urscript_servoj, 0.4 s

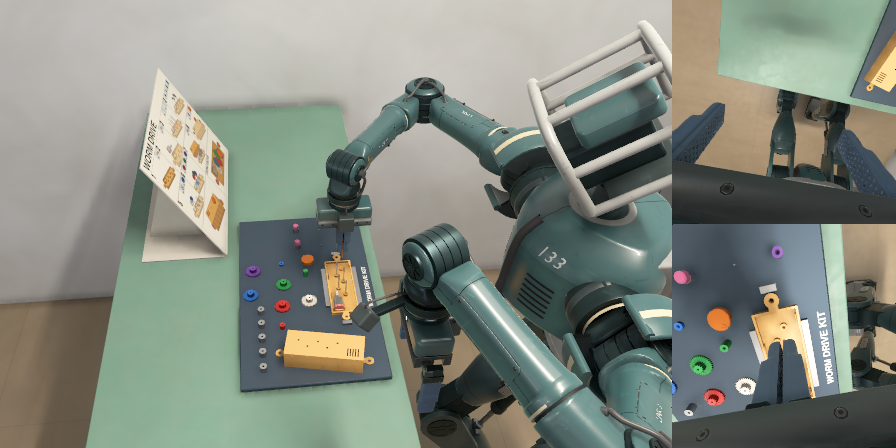R joints 85 67 -89 118 -93 88 -39, 392 -286 90, 0 0 -100, -100 -1 0, 2. L joints 131 51 -97 111 -57 103 -117, 359 208 327, 0 0 -100, 0 -100 0, 110. Torso joints 343. Base. Camera 544 720 1047, -10 -74 -66, -99 11 2
servoj([1.4919, 1.1721, -1.5496, 2.0608, -1.6189, 1.5391, -0.6889]) # right
rq_move(251) # right
servoj([2.2852, 0.8887, -1.6993, 1.9407, -0.9908, 1.8030, -2.0497]) # left
rq_move(0) # left
set_torso([0.343])
set_base([0.000, 0.000, 0.0000])

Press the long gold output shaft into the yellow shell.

servoj([1.4417, 1.1680, -1.5851, 2.0509, -1.6767, 1.4748, -0.6895]) # right
rq_move(255) # right
servoj([2.2817, 0.8917, -1.7016, 1.9481, -0.9953, 1.7974, -2.0480]) # left
set_torso([0.346])
